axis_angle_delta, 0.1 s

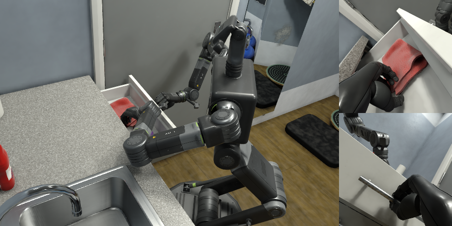R 326 -215 793, 64 51 -58, 45 36 82, 0, tips 15 38 123, 20 46 123, 4 44 121, -12 46 121, -28 53 110. L 433 -91 780, 19 -3 -98, -72 68 -15, 33, tips 15 -24 124, 21 -73 125, 4 -71 126, -13 -66 122, -28 -72 110. Base. Camera 189 1159 1920, 4 -77 -64, -99 -13 9

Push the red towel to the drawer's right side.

right position: 0.0 -0.1 0.7; rotation: 0.51 0.22 -0.83 0.4; thumb: 0.7 4.0 -2.3; index: -0.2 -1.6 -1.0; middle: 0.1 -0.2 -0.2; ring: 0.1 -0.2 -0.1; little: 0.2 -0.5 -0.2
left position: -0.1 -0.1 -0.5; rotation: -0.04 1.00 -0.01 0.6; gripper: 2.5; thumb: 0.0 -0.3 0.0; index: 0.0 0.4 0.0; middle: 0.0 0.6 0.0; ring: 0.0 0.6 0.0; little: 0.0 0.5 0.0
base: 0.0 0.0 0.0
